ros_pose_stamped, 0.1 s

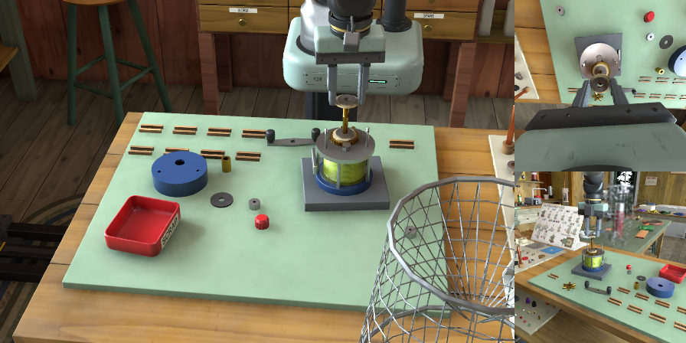R 577 57 197, 0 0 -100, 15 -99 0, 37. Base. Camera 1685 81 855, -79 -13 -59, -14 99 -3
pose: {position: {x: 0.5767, y: 0.0567, z: 0.1969}, orientation: {x: 0.997, y: 0.073, z: 0.002, w: 0.001}}
gripper: {position: 0.0373}
base: {forward: 0.0000, left: 0.0000, turn_left: 0.000}

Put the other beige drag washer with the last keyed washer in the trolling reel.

pose: {position: {x: 0.5767, y: 0.0567, z: 0.1865}, orientation: {x: 0.997, y: 0.073, z: 0.002, w: 0.001}}
gripper: {position: 0.0313}
